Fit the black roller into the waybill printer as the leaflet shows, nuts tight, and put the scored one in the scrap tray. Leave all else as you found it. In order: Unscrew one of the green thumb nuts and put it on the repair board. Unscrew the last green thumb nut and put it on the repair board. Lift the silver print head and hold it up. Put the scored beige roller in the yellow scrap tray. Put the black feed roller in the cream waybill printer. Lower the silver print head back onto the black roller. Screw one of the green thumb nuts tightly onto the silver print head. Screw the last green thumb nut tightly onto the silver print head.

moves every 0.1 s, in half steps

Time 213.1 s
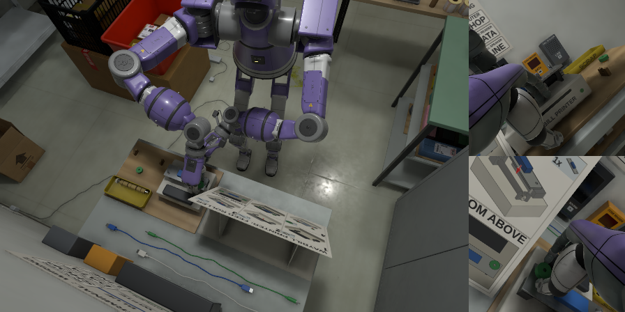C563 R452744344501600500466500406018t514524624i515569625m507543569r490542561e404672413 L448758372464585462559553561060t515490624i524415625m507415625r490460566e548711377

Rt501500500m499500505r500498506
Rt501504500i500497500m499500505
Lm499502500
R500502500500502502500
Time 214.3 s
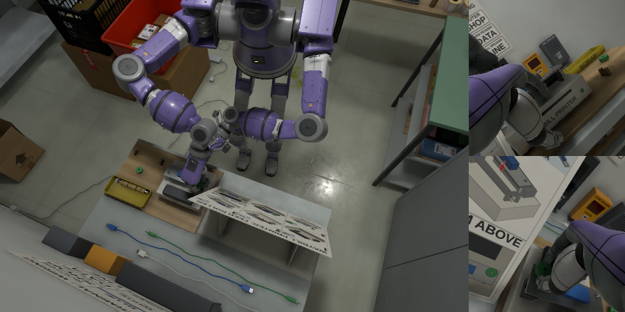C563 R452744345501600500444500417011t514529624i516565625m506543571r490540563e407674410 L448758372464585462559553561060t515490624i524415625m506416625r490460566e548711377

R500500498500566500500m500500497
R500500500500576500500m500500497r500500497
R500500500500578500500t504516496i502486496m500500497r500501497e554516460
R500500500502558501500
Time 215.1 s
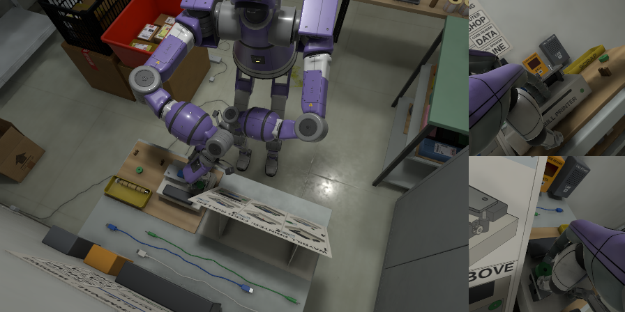C563 R452744345501600500407501463010t512529624i516564625m506543564r490542557e420677400 L448758372464585462559553561060t515490624i524415625m507416625r490460566e548711377

R500500500500498500500t503507498i500493498m500501500 Lm499502500
R500500500500496500500t499500500i500501500m500500502r500499501
R500500500500488500500t500499500m500499502
R500500500500478500500t500499500i500502500
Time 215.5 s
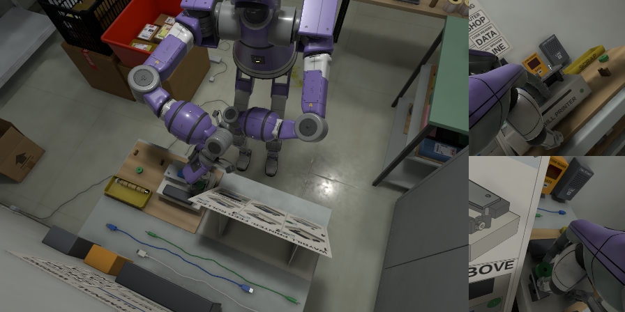C563 R452744345501600500410501457013t512527624i516566625m506543565r490541557e419677401 L448758372464585462559553561060t515490624i524415625m506416625r490460566e548711377

R500500500500462500500t500498500i500502500
R500500500500444500500t500498500i500502500e461484528
R500500500498432500500t500498500
R500500500498430499500t501497500m500500502r500500502
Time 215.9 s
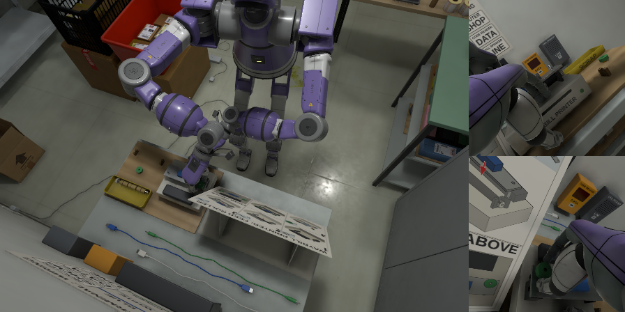C563 R452744345500600500436500423016t512525624i516569625m506543566r490541558e411674406 L448758372464585462559553561060t515490624i524415625m506416625r490460566e548710377

R498500500500448498500t502498500m500500505r500499505
Ri499501500m500500506r500499506
R502500500500496500500t502499500m500500506r500499505
Ri499501500m500500502r500500504 Lm501501500
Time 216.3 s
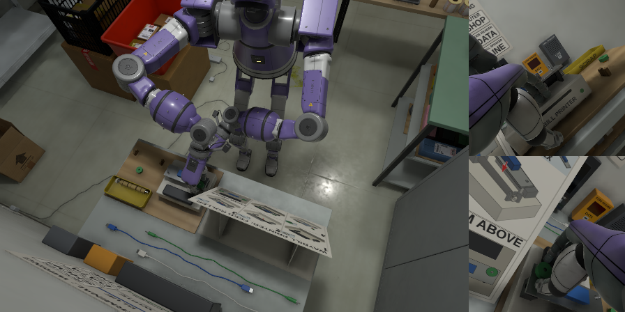C563 R452744345500600500449500414018t514523624i515570625m506543572r490540564e407674410 L448758372464585462559553561060t515490624i524415625m506416625r490460566e548710377

Rt501500500m500501503
Rt501505500i500496500
hold
R500500498500502500500
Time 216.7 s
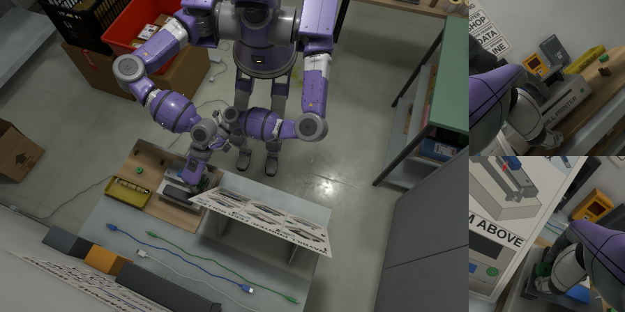C563 R452744345500600500449500414014t515527624i515567625m506544574r490540566e407674410 L448758372464585462559553561060t515490624i524415625m506416625r490460566e548710377

Rt500503500i500496500
R500500500500504500500t500499500i500496500
R500500500500506500500i499500500
R500500500500508500500t501507498i501494498m500500499r500500499e505494495
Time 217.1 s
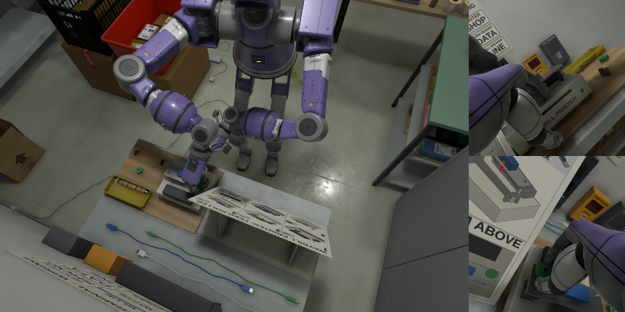C563 R452744344500600500446500416014t515526624i515566626m506544574r490540566e407674410 L448758372464585462559553561060t515490624i524415625m506416625r490460566e548710377

R500500500500514500500t501514497i502488496m500500497r500500497 Lm500501501
R500500500500522500500t501517496i502484495
R500500500500530500500m500500497r500500497
R500500500500556500500i502484495m500500497r500500497 Lm500502500
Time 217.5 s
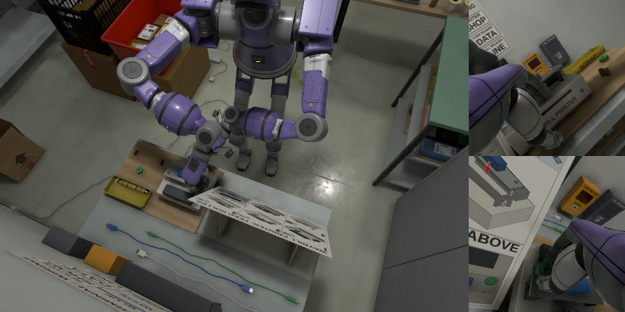C563 R452744344501600500430500428011t513529624i515564625m506544571r490540562e410674407 L448758372464585462559553561060t515490624i524415625m506416626r490460566e548711377

R498500500500586500500t504516495m500500497e559516455
R498500500502576500500m500500497r500501497
R500500502500538502500t507516495m500500497r500501497
hold
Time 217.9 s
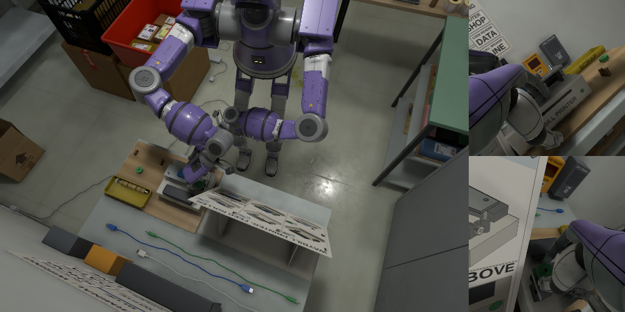C563 R452744344500600499407500463010t511529624i516564625m506544567r490541559e419677401 L448758372464585462559553561060t515490624i524415625m506416626r490460566e548711377

Rm500500497r500501497
R500500502502500500500
Rt508516496i501485496m500500497r500501498e497512503
Re494536508
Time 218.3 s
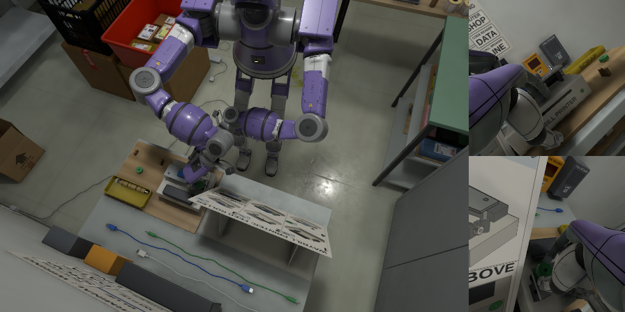C563 R452744344500600500407500464011t512529624i516564625m506544564r490542556e419678401 L448758372464585462559553561060t515490624i524415625m506416626r490460566e548711377

Rt509516495m500501498r500501499e495554512 Lm500501499
Re497560513
Re501560514
R500500500e505560513
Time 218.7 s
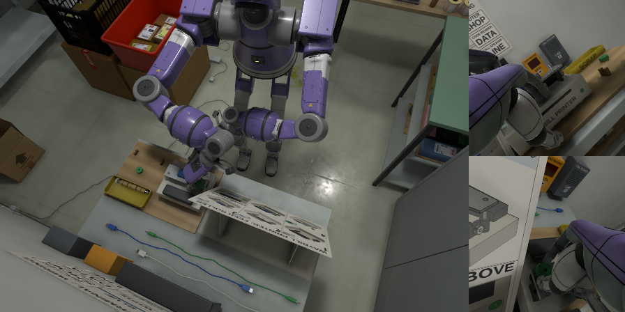C563 R452744345501600500407501463011t513529624i516565626m506545563r490543555e419690403 L448758372464585462559553561060t515490624i524415625m506416625r490460566e548711377

Rt506512497i501488496e507552513
Rt502504499i500496499
Rt500499500i500501500
R500500500t500499500i500502500 Lm499501501
